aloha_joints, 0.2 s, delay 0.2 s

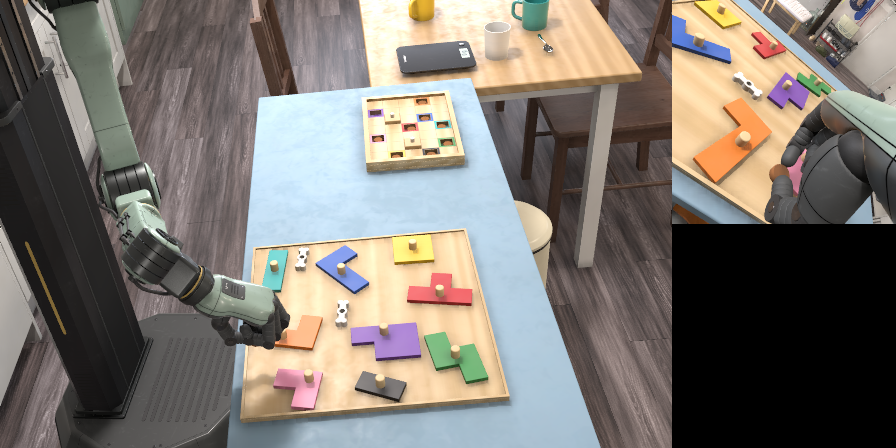R joints 64 24 88 36 -97 -63, 439 -441 864, 2 -1 -100, 99 15 2, 4, tips 22 38 129, 24 70 130, 8 52 85, -13 49 76. Torso joints 640. Base. Camera 747 -1364 1848, -13 78 -61, 99 9 -9
[1.112, 0.423, 1.532, 0.634, -1.684, -1.106, 0.04, 0.022, 0.038, 0.129, 0.024, 0.070, 0.130, 0.008, 0.052, 0.085, -0.013, 0.049, 0.076, 0.640, 0.000, 0.000, 0.000]

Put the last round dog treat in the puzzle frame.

[1.003, 0.331, 1.733, 0.663, -1.808, -1.066, 0.02, 0.022, 0.039, 0.128, 0.024, 0.070, 0.130, 0.008, 0.052, 0.086, -0.013, 0.049, 0.076, 0.640, 0.000, 0.000, 0.000]
